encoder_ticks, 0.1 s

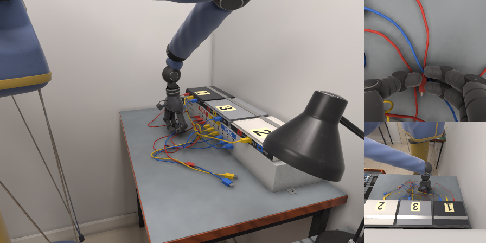R joints 85 51 -117 117 -62 -21 76, 603 -293 13, 7 -1 -100, 22 98 1, 3, tips 0 -17 159, 15 7 161, -15 10 160. Torso joints 858. Camera -112 -1038 464, 66 66 -36, 70 -71 -1
3016,2625,717,3384,1342,1810,2909,3,0,-17,159,15,7,161,-15,10,160,858

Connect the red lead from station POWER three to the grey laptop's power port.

3019,2626,718,3387,1337,1812,2913,0,0,8,141,15,-14,146,-15,-13,147,858
